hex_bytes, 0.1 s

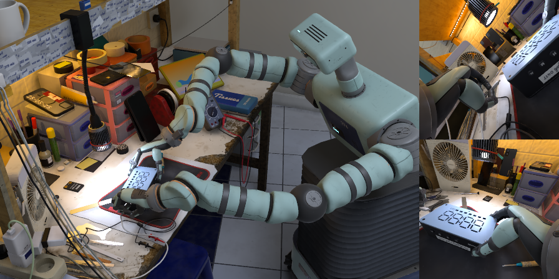R -196 746 969, -18 80 -58, -96 -1 29, 67, tips 11 -1 105, 20 81 107, 4 76 106. L -233 741 805, -48 87 8, 86 49 -16, 0, tips 16 -32 90, 16 -46 92, 5 -38 54. Camera 780, -1 55 84, 100 2 0

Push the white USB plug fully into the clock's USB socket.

8008008008008008005A080080080080080080080080080080080380B83B80481DFFF800800800800800800800800800
